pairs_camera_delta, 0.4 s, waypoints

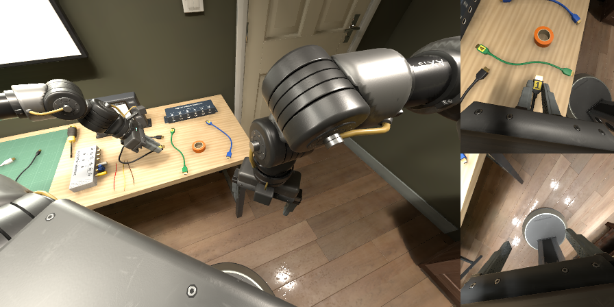R 74 113 408, 0 65 76, 93 27 -23, 110. L -281 -24 654, 46 40 79, 43 69 -59, 19. Camera 1315, 0 -65 -76

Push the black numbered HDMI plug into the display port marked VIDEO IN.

R: rotation rx=+0.0 ry=+0.1 rz=+0.1 | L: position x=-50 y=-85 z=-2 rotation rx=-0.8 ry=-7.0 rz=-6.6 grip=-19
